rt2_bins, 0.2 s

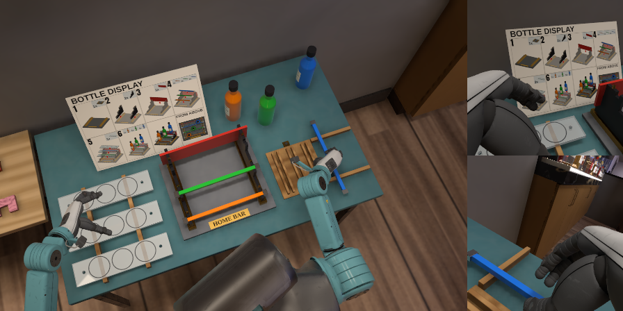R 445 -447 97, 45 -12 -88, 12 -97 19, 26, tips 15 26 124, 21 67 125, 4 68 125. L 474 264 241, 0 -64 -77, -100 0 0, 96, tips 15 12 123, 21 -106 124, 4 -106 125. Base. Camera 32 51 1493, 35 -15 -93, -37 -93 1

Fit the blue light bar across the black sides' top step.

0 130 110 120 124 128 108 186 128 128 128 128 128 128 128 128 128 128 128 128 128 128 128 0 128 128 128 128 128 128 128 128 128 128 128 128
